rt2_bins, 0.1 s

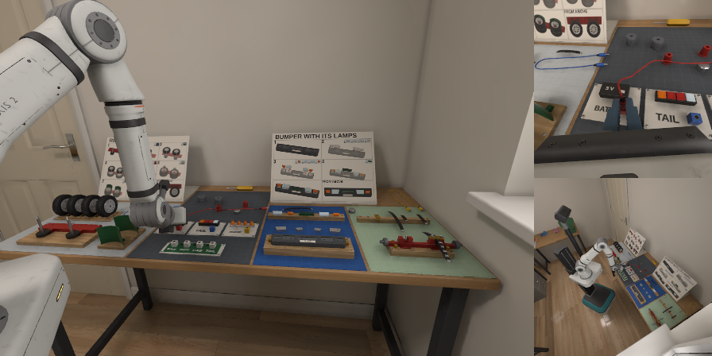R 417 374 44, 31 76 -57, 93 -38 0, 9. Base. Camera 366 -408 425, 42 85 -32, 89 -46 -4

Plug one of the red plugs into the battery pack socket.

0 128 128 126 128 128 128 255 128 128 128
